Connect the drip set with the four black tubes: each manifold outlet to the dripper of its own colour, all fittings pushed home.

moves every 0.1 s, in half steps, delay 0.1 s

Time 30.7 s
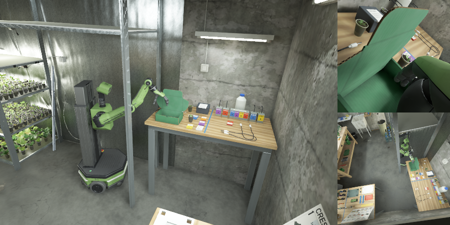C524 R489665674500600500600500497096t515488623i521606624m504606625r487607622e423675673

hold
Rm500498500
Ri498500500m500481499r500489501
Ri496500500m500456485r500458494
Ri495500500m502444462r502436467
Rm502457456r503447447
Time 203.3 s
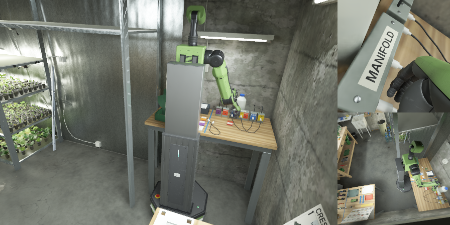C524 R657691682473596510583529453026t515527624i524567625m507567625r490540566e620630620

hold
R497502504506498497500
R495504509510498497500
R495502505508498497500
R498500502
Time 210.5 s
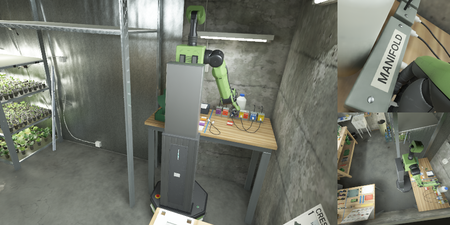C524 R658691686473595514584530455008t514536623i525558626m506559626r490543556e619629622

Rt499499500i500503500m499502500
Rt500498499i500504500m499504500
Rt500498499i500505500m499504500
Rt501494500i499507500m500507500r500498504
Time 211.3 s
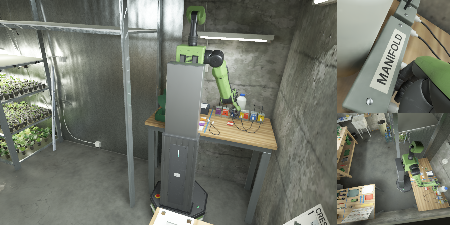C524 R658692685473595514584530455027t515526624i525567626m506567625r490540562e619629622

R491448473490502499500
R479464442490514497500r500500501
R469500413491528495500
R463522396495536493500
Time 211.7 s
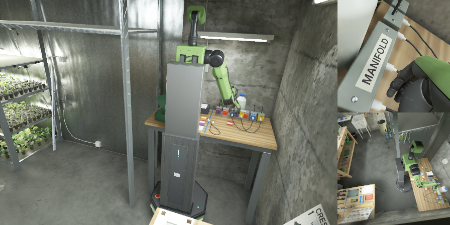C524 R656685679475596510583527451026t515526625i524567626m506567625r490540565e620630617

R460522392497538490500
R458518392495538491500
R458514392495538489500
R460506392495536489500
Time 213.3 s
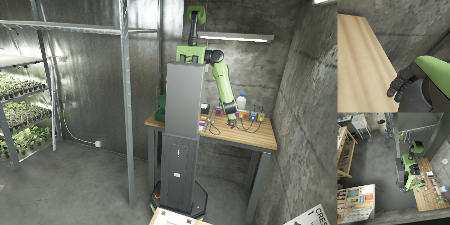C524 R635686620506599509536507407026t515526625i524567626m506567625r490540566e608626569

B498500512
B496500526
B494500540
B493500552
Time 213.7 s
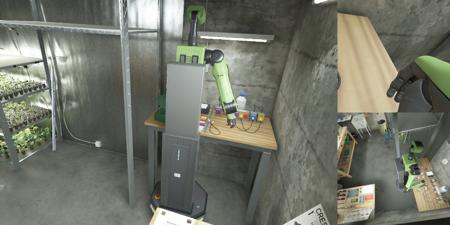C524 R634687623506599509539507408026t515526625i524567626m506567625r490540566e609626571

R498498502 B492500562
B490499571
B489499576
R500500500 B489499579
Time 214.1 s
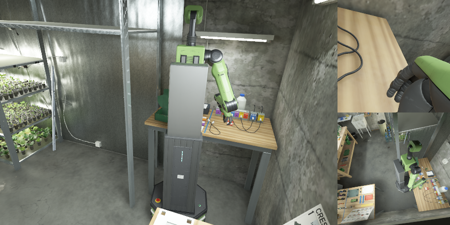C524 R628686636504599510554507416026t515526625i524567626m506567625r490540566e613626580

B489499579
B489499578
B490499574
B491499566
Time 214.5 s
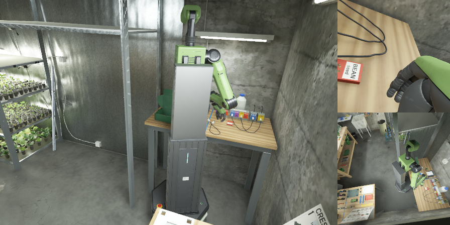C524 R618686650501599511571507430026t515526625i524567626m506567625r490540566e615626593

B492499556
B494499545
B496500533
B497500519
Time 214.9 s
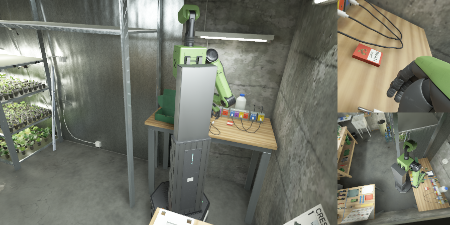C524 R608686660500599511582507443026t515526625i524567626m506567625r490540566e614626602

R500500500
R502500498
hold
hold
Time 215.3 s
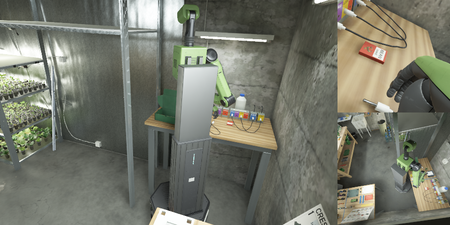C524 R605686661499599511584506446026t515526625i524567626m506567625r490540566e614626604

hold
R504502485498502498500
R511506472498504496500
R509506475498504496500
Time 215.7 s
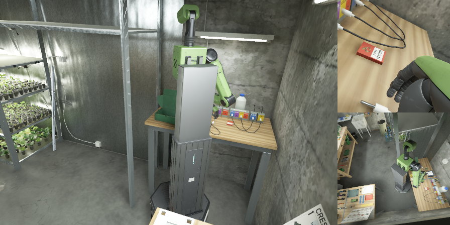C524 R606687659500600510584505445026t515526625i524567626m506567625r490540566e615626603

hold
hold
R498500502500500500500
hold
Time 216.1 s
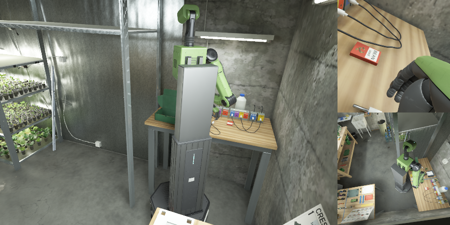C524 R607687657501600509583504444026t515526625i524567626m506567625r490540566e615625601

hold
R506520503494504499500
R513542508489506495500
R511550509490506497500
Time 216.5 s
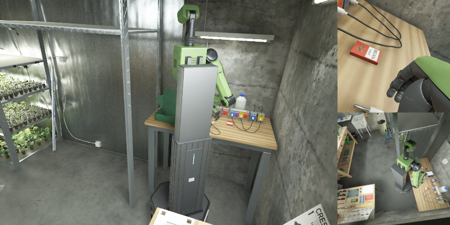C524 R608690657502600507582502443026t515526625i524567626m506567625r490540566e615626602

R507544505494504501500
R502534500
R500524498500502502500
R500514498
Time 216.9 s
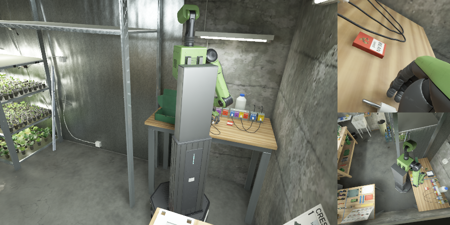C524 R609698658502600503580500441026t515526625i524567626m506567625r490540566e611628606

hold
hold
R500504500t500505500i500495500m500496501
R498502498i500494500
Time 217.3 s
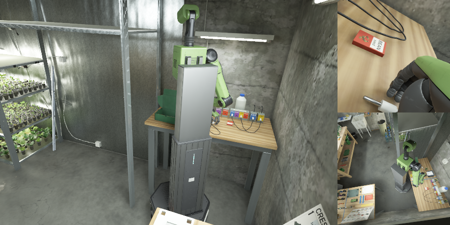C524 R609699658502600503580500440026t515526625i524567626m506567625r490540566e611628606

Rt500506500i500493500m500495500
R498504500t500505500i500493500m500494500
Rt500505500i500493500
Rt499506499i500492499m500495500
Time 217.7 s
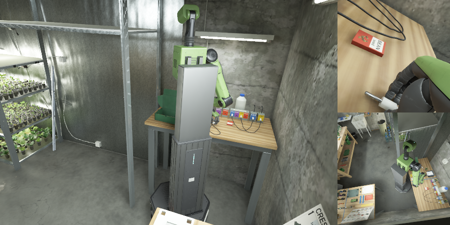C524 R609699657502600503580500440015t516532625i524561626m506561626r490540566e611628606

Rt499501500m500499500
Rt501512496i498492497m499494497r500500499
R498506502t503523491i497489495m499490495r500500497
Rt504531486i496485493m499486493
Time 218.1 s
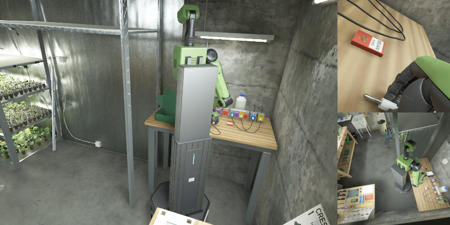C524 R609699657502600503580500440011t515533625i524558626m506560625r490540565e611628606

Rt504529488r500500497
R498500500t504527489i497483494r500500497
R498476500500496500500
R500446500500492498500r500500497
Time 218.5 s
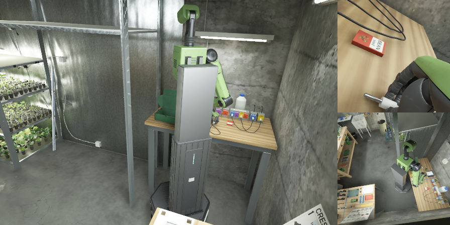C524 R609699657502600503580500440009t515535624i525558626m506559625r490540561e611628606

R510424501506484497500t503520492i496488495m500491495r500501497
R526424499511478495500t504521492
R559450503504480485500t504524490i496486494m499489495r500501498
R592482509491488477500t505527489i496485494m499488495r500501498
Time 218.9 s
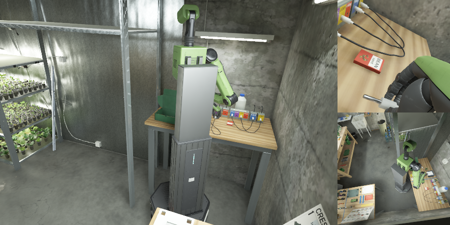C524 R613684658505600508587500450009t515535624i525558626m507559625r490541558e618623603

R609500514484494472500t505528488i496484493m499487494
R611502518482500470500t504520492i497488495m500491496r500501499
R613500516482506470500t504522492i497486495m500490496r500501499
R613500514482508472500t504525490i497485494m499489495
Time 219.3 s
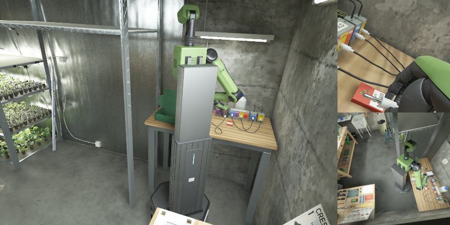C524 R635684660524597497586477454009t515535624i525558626m506559625r490542556e628618609

R612498512485508474500t504528488i496484493m499487494
R614498512487506477500i496483493r500501500
R614498512490502481500t505527488
R612500510494498487500
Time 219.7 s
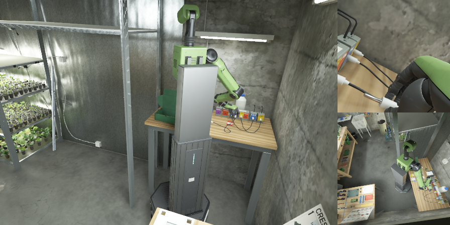C524 R659684662540591485578458453009t515535624i524558626m506558625r490543556e632615618

R606502509499496490500
R592510509501494494500
R560528509506492503500
R527542509509492509500
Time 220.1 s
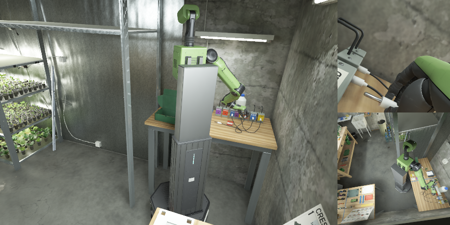C524 R680685664545588485577453456009t516535624i524559626m506558625r490543556e636611623

R505532505507494509500
hold
Rt503524491i497484494m500490495
Rt503519493i498487495m500492496
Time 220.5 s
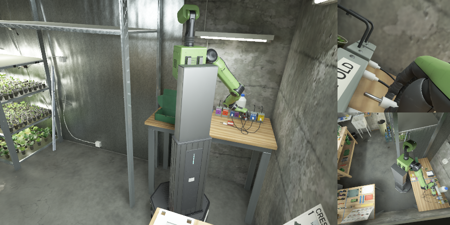C524 R682691665541591490580459457009t516535624i524559626m506558625r490543556e635612624

hold
R500500500
R501500506
R502502518498500502500
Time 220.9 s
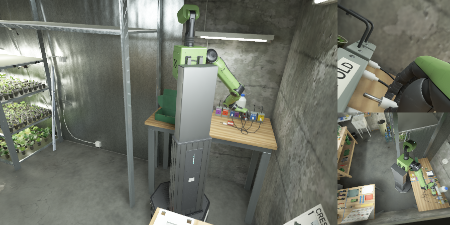C524 R682691665541591490580459457009t516535624i525559626m506559625r490543556e635612623

R503504524499500504500
R505502522
R504500518
R506498515500498502500
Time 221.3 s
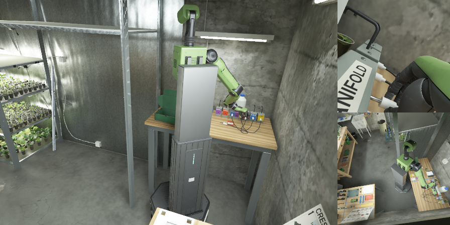C524 R683691670539591490581460457009t516535624i525559626m506559625r490543556e634613627

R503500512
hold
hold
hold
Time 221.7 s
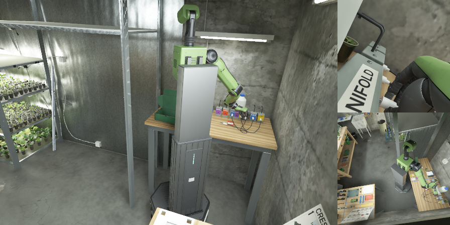C524 R683691671539592490582461458009t516535624i525559626m506559625r490543556e633613629

R501498510t504528488i496482493m499487494
R503496522500500502500t504532485i495480492m499485493
R506498530t505534483i495479491m499484492
R506500533502500504500t507538480i495477489m499481490
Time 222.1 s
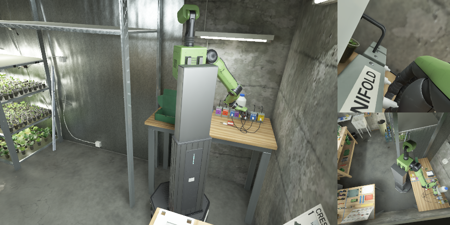C524 R684691673538592490582461457009t515535624i524559626m506559625r490543556e633613630

R508500531t507541476i495474487m499480488
R505498538504498503500t508543474i494474487m499478487
R505498542t508543474
R506498546504496503500
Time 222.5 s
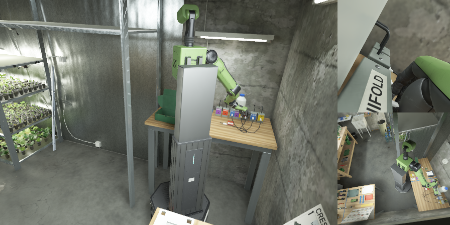C524 R685691675536593489582463456008t512536623i523559626m504559625r490543556e632614633

R506496548504496503500
R503498538
R503496538504496503500
hold
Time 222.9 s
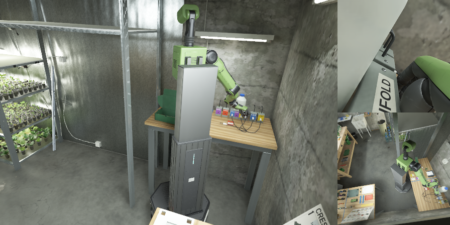C524 R685691677535593489582464456008t512537623i523559626m504560625r490543556e631614636

hold
R501498522504494499500
R501500506504494498500
R502500498502496498500
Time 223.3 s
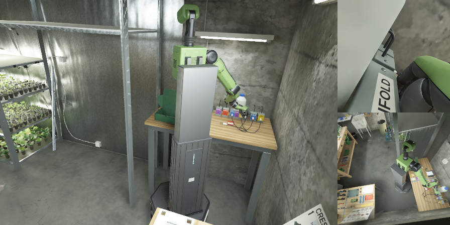C524 R685691677536593490582464457008t513537623i523559626m504560625r490543556e631614636

R499500494500498498500
R499502494
R501502496500500500500
hold
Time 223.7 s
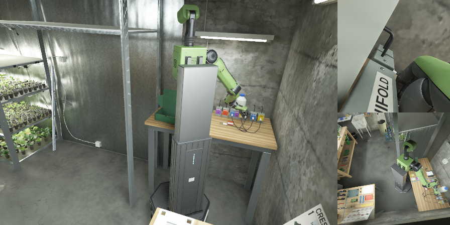C524 R685691677537592491582463458008t514537623i523559626m505559625r490543556e632613633

R501502496
Rt505534483i497480491m500484491
Rt501512496i499493498m500494498
R501500496t500499500i499501500m500501500
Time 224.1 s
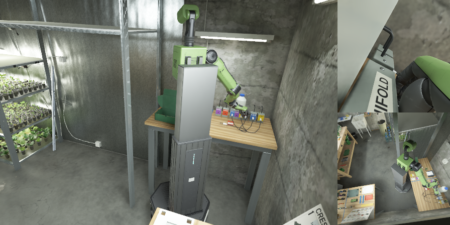C524 R685691677537592491582463457008t514536623i525559626m505559625r490543556e632613633

Rt500498500i498502500m500502500
R502502498t500498500i499504500m500504500
R500502498t500497500i499505500m500504500
Rt500491500i500507499m501507500r500498504
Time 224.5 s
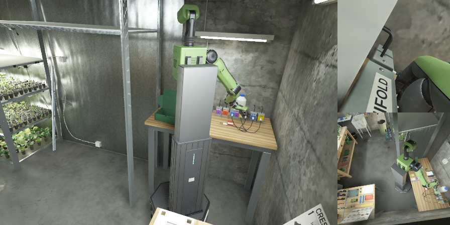C524 R685691676537592491582463457013t514534624i523562626m505562625r490543556e632613633

Rt500490500m501504500r500497506
Rt501488500i501502499r500498507
R498502498t501488501r500499506
R496498497498500498500t501487501m501500500
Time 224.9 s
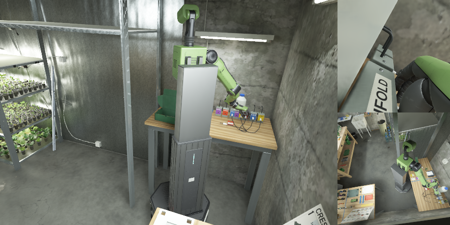C524 R686691676537593491582463457019t514533623i524567625m506567625r490541562e632613634

R493476491491506493500t502485501r500500503
R484452486484510488500t502484501
R463446495485500492500t500485501r500500501
R446458503488484500500
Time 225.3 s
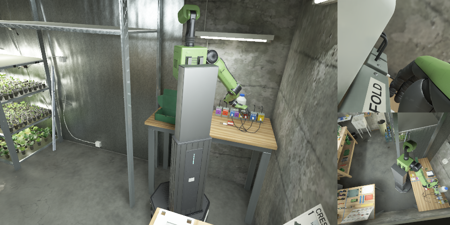C524 R684686676540590484579457456030t516522624i524567625m506567625r490541566e632613634

R434476506491474509500t499495501
R431484509494472513500t499502501
R427490509496470515500t499508500
R424490508496470517500t499509500
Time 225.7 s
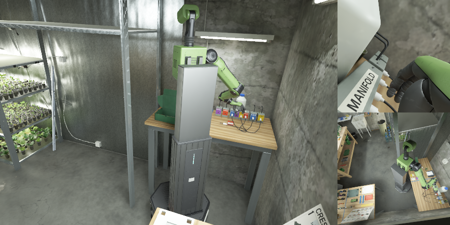C524 R670682678537592486588461474034t516518625i524567625m507567625r490541566e636611628

R420486502494470517500
R417484496494470517500
R416482490494470517500
R420480486494472517500t500501500
